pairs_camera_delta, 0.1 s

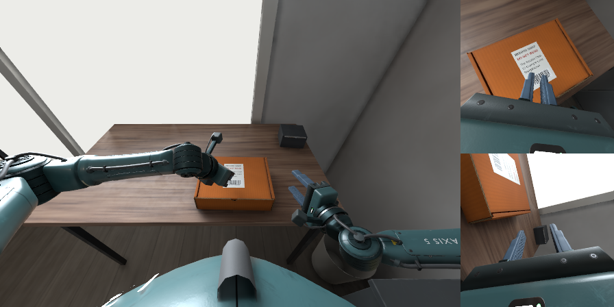R 195 86 489, -24 -46 86, 0 -88 -47, 50. L -11 69 547, 40 26 88, 76 45 -48, 14. Base. Camera 546, 0 -74 -67

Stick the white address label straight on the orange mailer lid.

R: position x=+0 y=+0 z=+0 | L: position x=-49 y=-4 z=-19 rotation rx=-0.4 ry=+0.0 rz=+0.0 grip=+35 | base forward=+0 left=+0 turn_left=+0.0
